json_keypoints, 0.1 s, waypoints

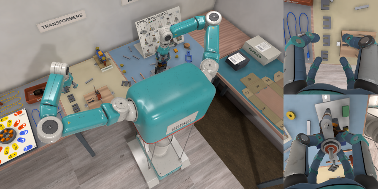R 368 -181 134, -1 1 -100, -62 78 2, 32, tips 0 -22 122, 23 0 123, 0 23 122, -22 0 123. L 373 461 230, 32 3 -95, 73 -64 22, 60, tips 0 37 123, 37 0 123, 0 -37 123, -37 0 123. Base. Camera -385 391 1128, 47 -26 -84, -47 -88 1
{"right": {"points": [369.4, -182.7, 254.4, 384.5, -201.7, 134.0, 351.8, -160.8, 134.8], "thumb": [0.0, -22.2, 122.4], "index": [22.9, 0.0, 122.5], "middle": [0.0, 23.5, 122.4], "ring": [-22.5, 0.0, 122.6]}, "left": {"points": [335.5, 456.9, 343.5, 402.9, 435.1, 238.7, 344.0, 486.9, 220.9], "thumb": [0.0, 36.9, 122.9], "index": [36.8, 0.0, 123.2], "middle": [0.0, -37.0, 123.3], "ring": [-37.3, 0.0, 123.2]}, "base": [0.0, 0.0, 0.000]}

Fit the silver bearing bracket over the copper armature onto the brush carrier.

{"right": {"points": [369.1, -182.7, 254.0, 380.1, -196.6, 133.7, 355.5, -166.1, 134.4], "thumb": [0.0, -23.3, 122.2], "index": [22.6, 0.0, 122.3], "middle": [0.0, 23.2, 122.2], "ring": [-22.1, 0.0, 122.4]}, "left": {"points": [335.1, 457.4, 343.7, 402.5, 435.7, 238.8, 343.7, 487.4, 221.1], "thumb": [0.0, 37.5, 123.6], "index": [37.0, 0.0, 122.8], "middle": [0.0, -37.4, 122.9], "ring": [-37.2, 0.0, 123.1]}}
